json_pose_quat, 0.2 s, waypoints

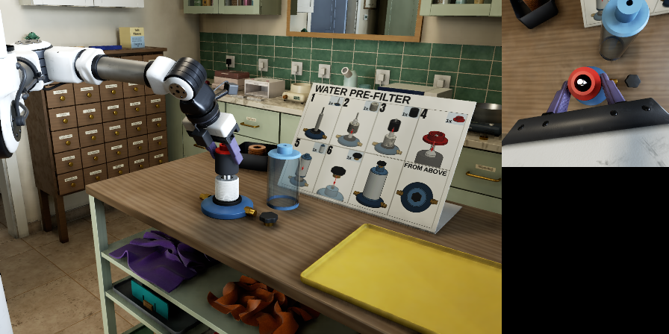R 700 -155 1014, 55 -8 -83, -15 -99 0, 54. Camera -143 -632 1314, 85 42 -32, 44 -90 1
{"arm": {"position": [0.700, -0.155, 1.014], "rotation": [0.022, 0.954, -0.070, 0.292], "gripper": 0.054}}

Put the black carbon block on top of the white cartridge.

{"arm": {"position": [0.700, -0.155, 1.000], "rotation": [0.023, 0.954, -0.070, 0.290], "gripper": 0.081}}
